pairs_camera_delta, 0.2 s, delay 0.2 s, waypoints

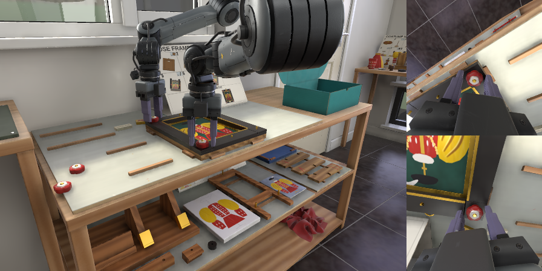R -173 -67 915, 0 93 36, -52 31 -80, 46. L -1 13 711, 1 93 36, -100 -3 9, 45. Base. Camera 326, -1 -93 -36

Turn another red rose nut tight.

R: position x=+0 y=+0 z=-1 rotation rx=+0.4 ry=+0.1 rz=+0.1 grip=-24 | L: position x=+0 y=+0 z=+0 rotation rx=-0.1 ry=+0.2 rz=+0.2 grip=-23 | base forward=+0 left=+0 turn_left=+0.0
